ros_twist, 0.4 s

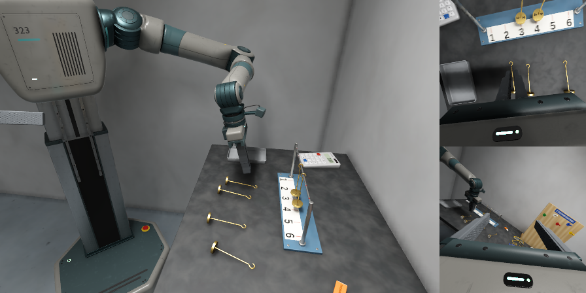R 549 -86 390, 46 88 -7, 83 -40 40, 128. L 514 452 81, 16 19 -97, 74 -68 -2, 10. Camera 1058 -3 541, -74 47 -47, 54 84 0

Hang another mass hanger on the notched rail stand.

right_twist: {linear: {x: 0.000, y: 0.000, z: 0.000}, angular: {x: 0.00, y: 0.00, z: 0.00}}
right_gripper: {position: 0.128}
left_twist: {linear: {x: -0.010, y: 0.002, z: -0.061}, angular: {x: -0.45, y: 0.39, z: 0.00}}
left_gripper: {position: 0.010}
